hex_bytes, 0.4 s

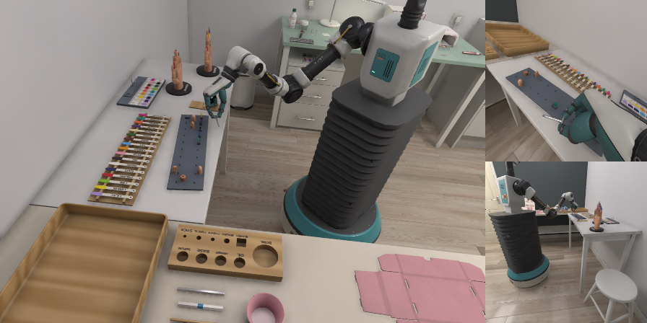R -48 633 964, 10 94 -33, -95 0 -30, 2, tips 15 35 124, 16 59 125, 7 45 63, -10 43 56, -22 41 51. Base. Camera 1516, 6 66 75, 100 -8 0

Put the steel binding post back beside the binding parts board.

7FD7FA7FA800800800FF8800800800800800800800800800800800800800800800BD695A6B8
